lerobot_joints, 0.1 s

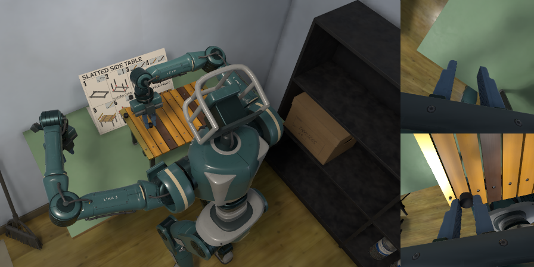R joints 110 0 -87 83 -55 95 94, 336 93 306, -26 3 -97, -15 -99 0, 19. L joints 132 71 -119 99 -76 99 47, 420 408 274, -1 1 -100, 36 -93 -1, 32. Torso joints 368. Base. Camera -384 540 1416, 41 -42 -81, -64 -77 7
{"right_j1.pos": 110.4, "right_j2.pos": 0.0, "right_j3.pos": -87.0, "right_j4.pos": 82.7, "right_j5.pos": -55.1, "right_j6.pos": 94.6, "right_j7.pos": 94.4, "right_grip.pos": 17, "left_j1.pos": 131.6, "left_j2.pos": 70.9, "left_j3.pos": -119.4, "left_j4.pos": 98.7, "left_j5.pos": -76.0, "left_j6.pos": 98.7, "left_j7.pos": 46.6, "left_grip.pos": 29, "t1.pos": 368.3, "forward.pos": 0.0, "left.pos": 0.0, "turn_left.pos": 0.0}

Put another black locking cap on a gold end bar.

{"right_j1.pos": 110.2, "right_j2.pos": -5.8, "right_j3.pos": -87.2, "right_j4.pos": 82.1, "right_j5.pos": -55.3, "right_j6.pos": 91.0, "right_j7.pos": 98.3, "right_grip.pos": 0, "left_j1.pos": 131.5, "left_j2.pos": 70.8, "left_j3.pos": -119.4, "left_j4.pos": 98.6, "left_j5.pos": -76.0, "left_j6.pos": 98.7, "left_j7.pos": 46.6, "left_grip.pos": 29, "t1.pos": 368.3, "forward.pos": -0.1, "left.pos": 0.0, "turn_left.pos": 0.0}
